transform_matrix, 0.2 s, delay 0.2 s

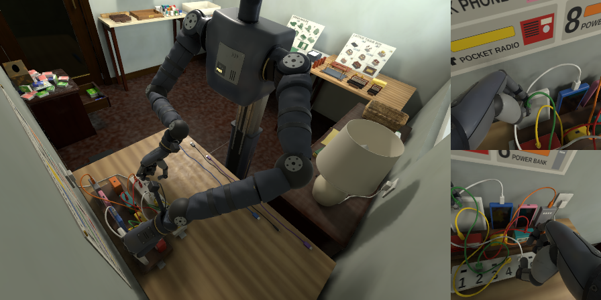R 498 30 158, 21 31 -92, 83 -56 0, 15, tips 17 26 106, 17 68 107, 6 44 74, -10 41 66, -21 39 60. L 665 168 161, 7 -46 -88, -100 -1 -7, 0, tips 7 -35 124, 17 -49 125, 6 -45 63, -10 -43 56, -22 -42 51. Base. Camera 708 497 856, -56 -42 -72, -69 71 12
right matrix: 0.514 0.831 0.213 0.498 0.769 -0.557 0.315 0.030 0.380 0.002 -0.925 0.158; gripper: 0.015; thumb: 0.017 0.026 0.106; index: 0.017 0.068 0.107; middle: 0.006 0.044 0.074; ring: -0.010 0.041 0.066; little: -0.021 0.039 0.060
left matrix: -0.023 -0.997 0.072 0.665 -0.888 -0.013 -0.460 0.168 0.460 -0.074 -0.885 0.161; gripper: 0.000; thumb: 0.007 -0.035 0.124; index: 0.017 -0.049 0.125; middle: 0.006 -0.045 0.063; ring: -0.010 -0.043 0.056; little: -0.022 -0.042 0.051
base: 0.000 0.000 0.000

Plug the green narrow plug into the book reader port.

right matrix: 0.515 0.831 0.212 0.499 0.769 -0.557 0.315 0.030 0.380 0.001 -0.925 0.158; middle: 0.007 0.043 0.074
left matrix: 0.063 -0.991 0.115 0.666 -0.886 -0.108 -0.451 0.167 0.460 -0.074 -0.885 0.156; thumb: 0.019 -0.067 0.110; index: 0.023 -0.021 0.109; ring: -0.010 -0.044 0.056; little: -0.022 -0.042 0.050
